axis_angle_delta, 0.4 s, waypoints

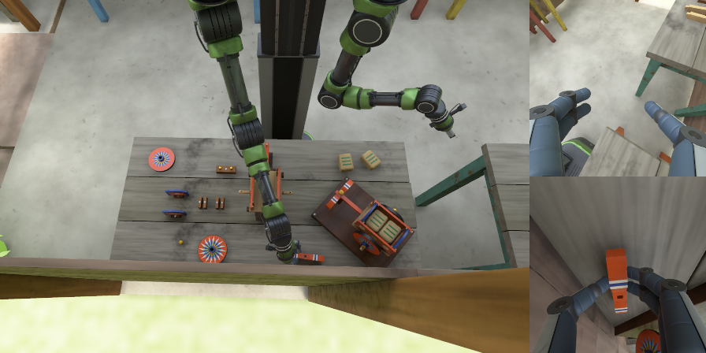R 677 45 33, 3 37 -93, -100 9 0, 17, tips 0 -16 144, 12 17 146, -12 17 146. L 173 625 233, -36 55 -76, 90 41 -12, 73, tips 0 46 145, 12 -45 146, -12 -44 146. Base. Camera 811 -57 1302, -35 -2 -94, -2 100 -2

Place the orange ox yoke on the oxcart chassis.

right position: -4.6 -2.3 13.9; rotation: -0.43 0.90 0.01 6.2; gripper: 0.2; thumb: 0.0 1.4 -0.6; index: 0.0 -1.2 -0.5; middle: 0.0 -1.2 -0.4
left position: 0.0 0.0 0.0; thumb: 0.0 -0.1 -0.1; index: 0.0 0.0 0.0; middle: 0.0 0.0 0.0
base: 0.0 0.0 0.0
